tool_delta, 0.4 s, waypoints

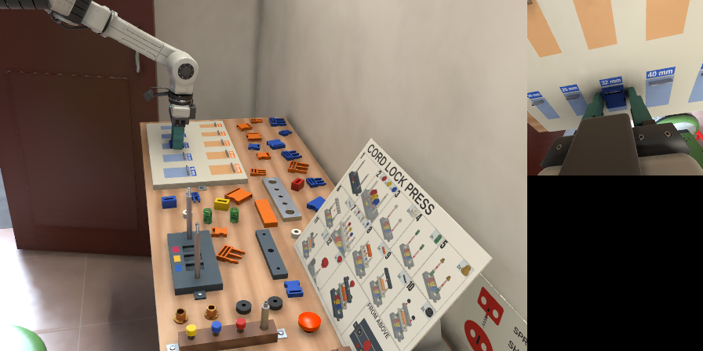R -221 649 1398, -9 100 -3, 24 0 -97, 47. Base. Camera 681, 3 47 88, 100 -6 0

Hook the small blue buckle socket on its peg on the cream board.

R499510466500500503504 B500500500
